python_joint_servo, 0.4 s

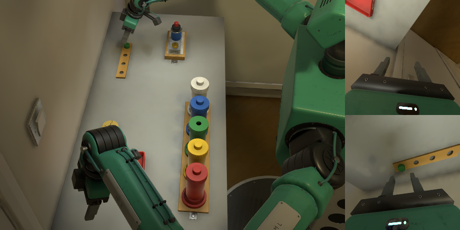R joints 93 50 -101 79 -96 64 -152, 752 -383 64, 35 1 -94, -5 100 -1, 44. L joints 119 65 -109 110 85 -89 77, 577 405 213, 27 18 -94, -56 83 0, 71. Torso joints 542. Camera 267 815 1085, 15 -63 -76, -97 -24 1
right.servo_j([1.628, 0.867, -1.771, 1.371, -1.677, 1.109, -2.646])
right.gripper.move(0.044)
left.servo_j([2.077, 1.143, -1.898, 1.926, 1.480, -1.549, 1.341])
left.gripper.move(0.071)
torso.move(0.542)

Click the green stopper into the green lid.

left.servo_j([2.065, 1.142, -1.887, 1.931, 1.473, -1.552, 1.348])
